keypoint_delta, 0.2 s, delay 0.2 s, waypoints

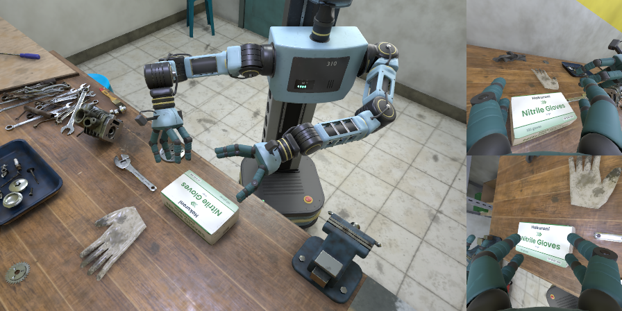R -147 653 582, 16 78 -61, -74 50 45, 69, tips 19 -43 131, 19 42 131, -19 42 131, -19 -42 131. L 14 633 508, -90 25 -36, -43 -31 85, 112, tips 19 66 131, 19 -66 131, -19 -66 131, -19 66 131. Camera 1617, 2 74 67, 100 -3 0

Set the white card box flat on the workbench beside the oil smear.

R500543500504498499497503501t500500500i500500500m500500500r500500500 L500543500500501502500500501t500500500r500500500
